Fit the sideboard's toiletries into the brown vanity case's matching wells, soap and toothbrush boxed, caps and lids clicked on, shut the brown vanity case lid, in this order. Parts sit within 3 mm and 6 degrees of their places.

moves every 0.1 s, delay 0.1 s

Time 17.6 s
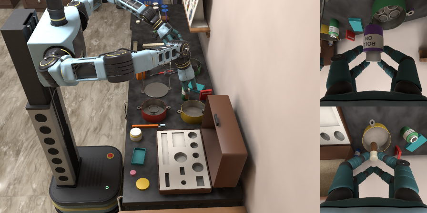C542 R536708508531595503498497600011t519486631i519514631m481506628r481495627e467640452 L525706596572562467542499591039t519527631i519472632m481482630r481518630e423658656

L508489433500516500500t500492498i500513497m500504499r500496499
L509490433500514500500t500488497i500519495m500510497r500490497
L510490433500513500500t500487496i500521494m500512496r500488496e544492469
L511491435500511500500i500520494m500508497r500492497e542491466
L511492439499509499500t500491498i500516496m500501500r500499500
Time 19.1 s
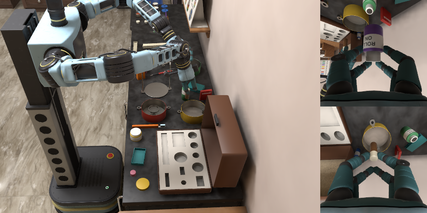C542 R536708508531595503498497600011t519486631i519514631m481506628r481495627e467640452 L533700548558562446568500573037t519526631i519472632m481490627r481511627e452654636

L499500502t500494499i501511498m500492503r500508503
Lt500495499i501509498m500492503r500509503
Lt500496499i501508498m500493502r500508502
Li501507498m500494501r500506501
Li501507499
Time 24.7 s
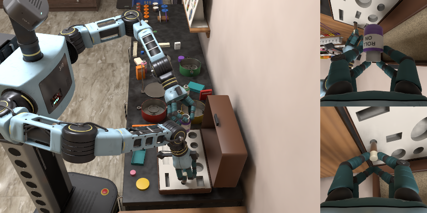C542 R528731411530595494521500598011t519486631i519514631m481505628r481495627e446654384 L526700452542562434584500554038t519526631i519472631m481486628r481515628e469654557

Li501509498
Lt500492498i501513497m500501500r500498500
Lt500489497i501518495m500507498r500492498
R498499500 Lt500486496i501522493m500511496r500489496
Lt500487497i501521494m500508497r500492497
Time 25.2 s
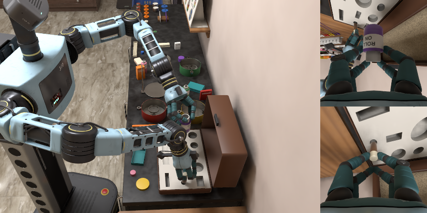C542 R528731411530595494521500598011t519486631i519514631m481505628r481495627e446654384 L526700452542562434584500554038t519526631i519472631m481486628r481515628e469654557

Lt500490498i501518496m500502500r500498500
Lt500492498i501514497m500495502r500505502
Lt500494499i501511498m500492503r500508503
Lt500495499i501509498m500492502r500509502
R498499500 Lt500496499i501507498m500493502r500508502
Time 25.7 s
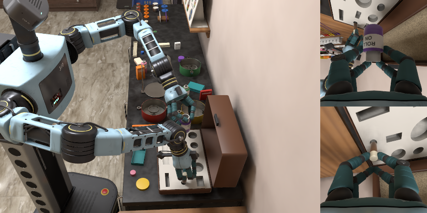C542 R528731411530595494521500598011t519486631i519514631m481505628r481495627e446654384 L526700452542562434584500554038t519526631i519472631m481486629r481515628e469654557

Li501507498
R496500500500500498500 Lt500493499i501512498m500501500r500498500
R496503500 Lt500489497i501518495m500509497r500491497
R497506500 Lt500484495i501526492m500516494r500484494
R498510500 Lt500485496i501524493m500512496r500488496
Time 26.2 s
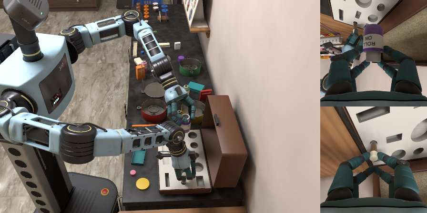C542 R528732411532595493521500598011t519486631i519514631m481505628r481495627e445654383 L526700452542562434584500554038t519526631i519472631m481486628r481515628e469654557

R499514500 Lt500488497i501520494m500503499r500497499
R499515500 Lt500491498i501515496m500493502r500506502
R498513500 Lt500493498i501512497m500490503r500509503
R498507500 Lt500495499i501510498m500490503r500510503
R498503500 Lt500496500i501508499m500493503r500508503
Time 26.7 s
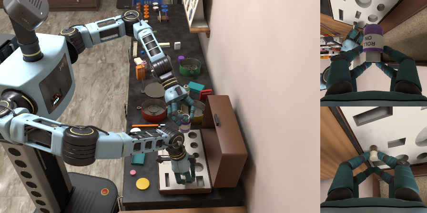C542 R528737411532595493521500598011t519486631i519514631m481505628r481495627e446657384 L526700452542562434584500554038t519526631i519472631m481486628r481514628e469654557

R499501500 Lt500493499i501511498m500499501r500502501
R499500500 Lt500489498i501517496m500506498r500495499
Lt500488497i501519495m500509497r500491497
Lt500490497i501517496m500505498r500495498
Lt500492498i501513497m500498500r500501500
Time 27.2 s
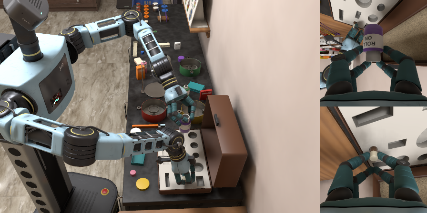C542 R528738412532595494521500598011t519486631i519514631m481505628r481495627e446657384 L526700452542562434584500554037t519526631i519472631m481488628r481513628e469654557

Rt500513494i500476487m500487493 Lt500495499i501510498m500493502r500507502
Rt500506498i500488495m500494497r500506497 Lt500496499i501508498m500492502r500508502
Rt500499500i500501500m500501500r500499500 Lt500497499i501507498m500493502r500507502
Rt500498500i500503500m500502500r500498500 Lt500495499i501509498m500498501r500502501
Rt500496500i500504500m500504500r500496500 Lt500491498i501515497m500505499r500495499
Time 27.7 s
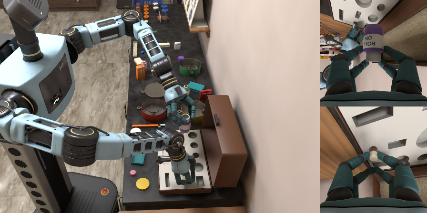C542 R528738412532595494521500598014t519485631i519516631m481507628r481493628e446657384 L526700452542562434584500554039t519527631i519472631m481481630r481520630e469654557

Rt500492500i500508500m500510501r500490501 Lt500486497i501522494m500513496r500487496
Rm500512502r500488502 Lt500483495i501526492m500516494r500484494
Rt500496500i500504500m500511503r500489503 Lt500485496i501523493m500509496r500491496
Rm500508502r500492502 Lt500489497i501517495m500499500r500502500
R498496500 L500502496t500492498i501513497m500493503r500508503
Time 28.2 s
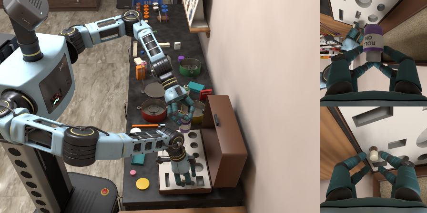C542 R528738411532595494521500598030t519477631i519523631m481519630r481481630e446657384 L526700452542562434584500554037t519526631i519473631m481493626r481507626e469654557

R497492500 L504507491t500494499i501511498m500491504r500510504
R491484499500501498500 L510516480t500495499i501509498m500490503r500509503
R481476498499502497500e490476485 L517527468500499500500t500496499i501508498m500492502r500507502
R468469496498503494500 L521536459i501507498m500494501r500506501
R454466494497505492500 L523543455t500494499i501510498m500499500r500501500
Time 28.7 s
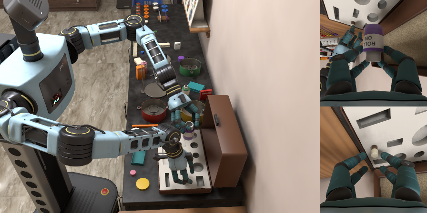C542 R524732411534594492523500597029t519477631i519523631m481522631r481478631e444653381 L531706445542562434584500554039t519527631i519472631m481482630r481519630e472656550

R446465492497506490500e467468463 L521546459499499500500t500490498i501515496m500506498r500494498
R445464491497507489500e464477462 L518547465t500486496i501522493m500514495r500486495
R454468491497506491500 L513540476499498499500t500484495i501526492m500515494r500485494
R467475493498505494500 L507529486t500486496i501523493m500509497r500491497
R481485496 L503517495t500489497i501518495m500499501r500501501
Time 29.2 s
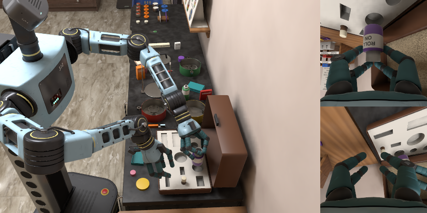C542 R505718407547587485530500595029t519477631i519523631m481522631r481478631e431640366 L539725430543561434584501555037t519525631i519472631m481493626r481508625e476667529

R491493499 Lt500492498i501514497m500493503r500508503
L500503501t500494499i501511498m500491503r500510504
Lt500495499i502509498m500491503r500509503
Lt500496499i502508498m500492502r500507502
Li502508498
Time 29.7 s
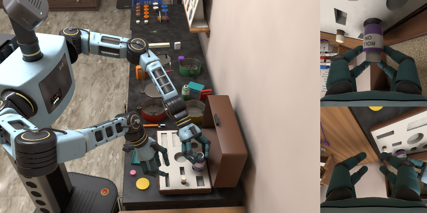C542 R502715407547587484532500595029t519477631i519523631m481522631r481478631e427639363 L540728429544561434583500555038t519526631i519472631m481484629r481517629e476670526

Lt500493499i502513498m500501500r500499500
Lt500489497i502518495m500508497r500492497
L498499501t500484495i502525492m500515494r500485494
R499499500500500499500 Lt500485496i502524493m500512496r500488496
Lt500488497i502520494m500504499r500496499
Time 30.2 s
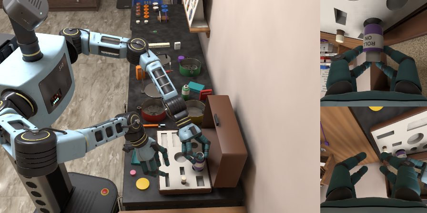C542 R502715407547587484532500595029t519477631i519523631m481522631r481478631e427639363 L540728429544561434583500555037t519525630i519472631m481491626r481510626e476670526

Lt499490498i502516496m500495502r500505502
Lt499493499i502513497m500492503r500509503
Lt500494499i502510498m500491503r500510503
Lt500495500i502508499m500492503r500509503
Li502508499m500494502
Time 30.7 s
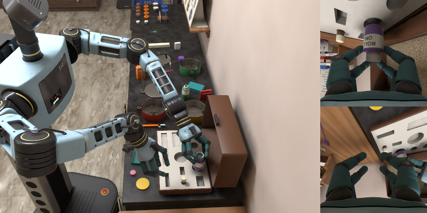C542 R502715406548586484532500595029t519477631i519523631m481522631r481478631e427639363 L540728429544561434583500555038t518526631i519472631m481485629r481516629e476670526

Lt500493498i502512497m500499500r500500501
L497498502t500493498i502512497r500498499
Lt500494499i502510498m500500499r500499500
Li502510498
L498499501t500492498i502513497m500502499r500499499
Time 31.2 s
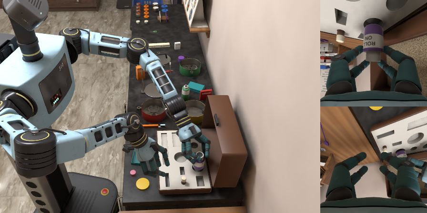C542 R502715406548586484532500595029t519477631i519523631m481522631r481478631e427639363 L540728429544561434583500555038t518527631i519472632m481483629r481518630e476670526

Li502513497r500498499
Lt500493498i502512497m500501500r500499499
L498501501499500500500i502512497
L498503501t500492498i502514497m500502500r500499500
L499506502t500491498i501516496m500504499r500497499
L498508501t500490498i501517496m500505499r500496499
L498512501i501516496m500503499
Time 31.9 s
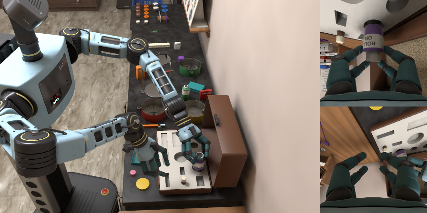C542 R502715406548586484532500595029t519477631i519523631m481522631r481478631e427639363 L540729429544561433583501555038t518526631i519472632m481485628r481516629e476671527

L498515501t500492498i501514496m500499500r500500501
L498515501t500493498i501511497m500496501r500504501
L498512501t500495499i501509498m500494502r500506502
L498507501i501508498m500494502r500506501
Li501510498m500497501r500502501
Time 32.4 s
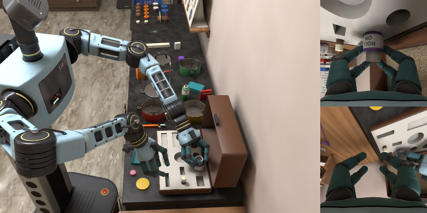C542 R502715406548586484532500595029t519477631i519523631m481522631r481478631e427639363 L540735429544561433583501555038t518526631i519472631m481485629r481516629e475674525

Lt500491498i501514497m500503499r500496499
Lt500489497i501519495m500508497r500492497
Lt500488497i501519495m500509497r500491497
Lt500489497i501518495m500505498r500496498
Lt500491498i501515496m500499500r500501500
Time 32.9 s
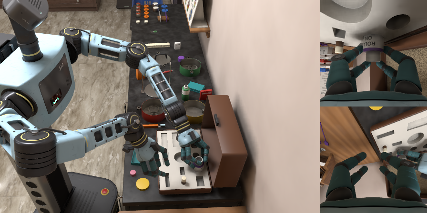C542 R502715406548586484532500595029t519477631i519523631m481522631r481478631e427639363 L540736429544561433583501555037t518526631i519472631m481488628r481513628e475675525

Lt500494499i501510498m500497501r500503501
Lt500498500i500503500m500499501r500501501
Lt500501500i500499500
Lt500503500i500497500m500498500r500502500
Lt500505499i500495499m500494500r500506500
Lt500512499i500489499m500481502r500519502
Lt500507500i500493500m500480503r500519503
Li500498500m500484502r500515502
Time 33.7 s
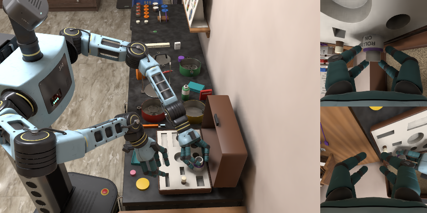C542 R502715406548586484532500595029t519477631i519523631m481522631r481478631e427639363 L540736429544561433583501555055t518535630i519464631m481477629r481523629e475675525

Lm500491501r500509501
Lm500495501
hold
L498494501
L497487501e502491502
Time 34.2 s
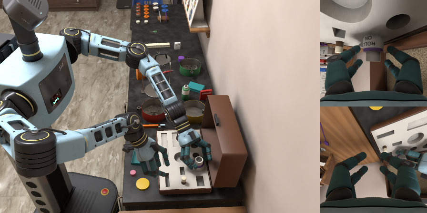C542 R502715406548586484532500595029t519477631i519523631m481522631r481478631e427639363 L540736429544561433583501555057t518537631i519464631m481464631r481535631e475675525

L495475501500501501500e503484506
L489468502501502501500
L475465504503505502500
R500499502 L461469507506509503500
R506495505 L449475512510513505500
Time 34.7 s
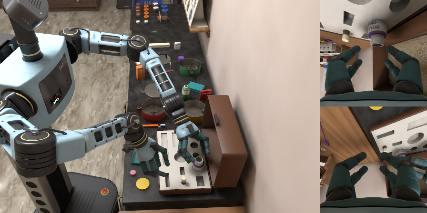C542 R502715406548586484532500595029t519477631i519523631m481522631r481478631e427639363 L536725430541562433585501553057t518537631i519464631m481464631r481535631e476668529

R515489509 L444481515512516507500
R529481516 L444487516514518507500
R541474523 L446491516515520507500
R548469527e518499523 L450493516516520506500e498485508
R548469527499499500500e527497540 L453494517516520505500
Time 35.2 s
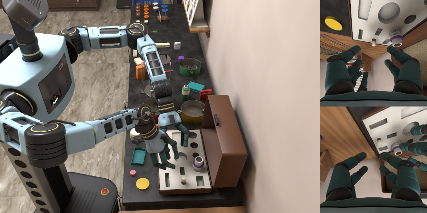C542 R512709412548587484532500595029t519477631i519523631m481522631r481478631e432638369 L513719436520577439595501532057t518536631i519464631m481464631r481535631e475660539

R538475521 L454495516516520504500
R527482515499500500500 L455497516517520503500
R513489508 L456497516517520502500
L456497515517520501500
L456497515517519500500
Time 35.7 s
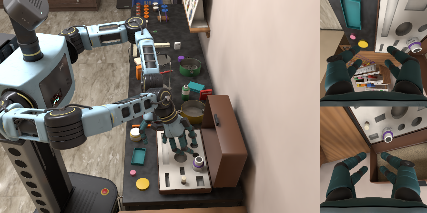C542 R525701419547587483532501595029t519477631i519523631m481522631r481478631e440637382 L494717443502590456600500504057t518536631i519464631m481464631r481535631e475654540

R499499500 L455498515517519499500
L454499517517519498500e499483490
L452500518516519497500
L449500520516520496500
L445500521516519496500
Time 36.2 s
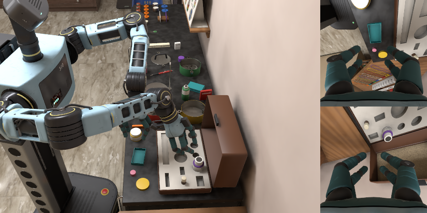C542 R526701419547587483532501595029t519477631i519523631m481522631r481478631e441637382 L475717450496598479597499477057t518536631i519464631m481464631r481535631e474647537

L443500523515518496500
L444501523513516496500
L454501520510512497500
L467501515506508498500
L481501508503504499500
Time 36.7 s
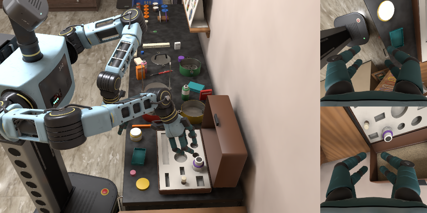C542 R526700419547587483532501595029t519477631i519523631m481522631r481478631e441637382 L454717460499600498590500456057t518536631i519464631m481464631r481535631e473641532

hold
hold
hold
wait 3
L500500500
hold
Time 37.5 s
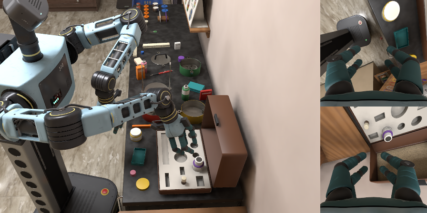C542 R526700419547587483532501595029t519477631i519523631m481522631r481478631e441637382 L451717461500600499588500453057t518536631i519464631m481464631r481535631e473640531

hold
hold
B500501501
B499508504
B496521509
B494535516
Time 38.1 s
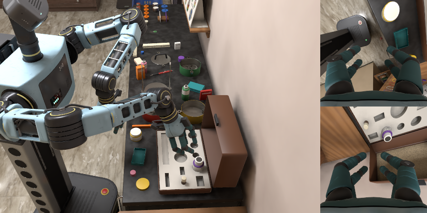C542 R526701420547587484532500595029t519477631i519523631m481522631r481478631e441637383 L451718461500600500589500454057t518536631i519464631m481464631r481535631e473640532

B491547522
B490555526
B488561528
B488562529
B488559528
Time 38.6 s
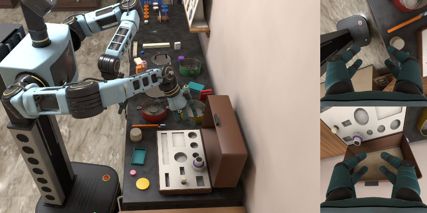C542 R530700458548587487524501597029t519477631i519523631m481522631r481478631e448637413 L452718493500600499592500461057t518536631i519464631m481464631r481535631e469640564

B490553525
B492544521
B494533516
B497519509
L499499495501500500500 B499509504
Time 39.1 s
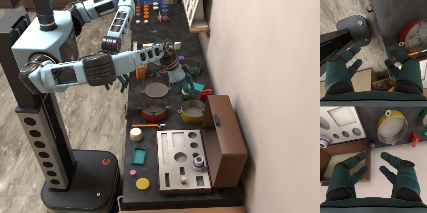C542 R531700497549587491516501599029t519477631i519523631m481522631r481478631e453637445 L450718526500600499595500469057t518536631i519464631m481464631r481535631e461640597

B500510505
B500522511
B500537517
B500549522
B499557525
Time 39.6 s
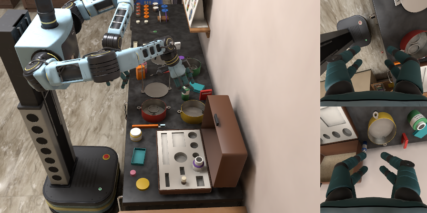C542 R532701508550587494513500599029t519477631i519523631m481522631r481478631e456637457 L450717534500600501596500472057t518536631i519464631m481464631r481535631e458640610

B499561528
L498500497 B499562528
B499559527
B499553524
B499544520
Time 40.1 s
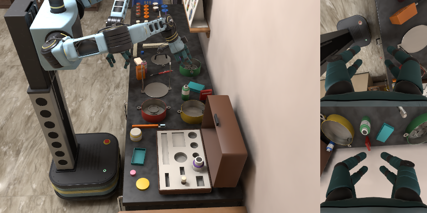C542 R532700556550587498503501600029t519477631i519523631m481522631r481478631e462637495 L449717574500600499598500481057t518536631i519464631m481464631r481535631e450640647

B499533515
B500520509
B501509504
B502510505
B504521510
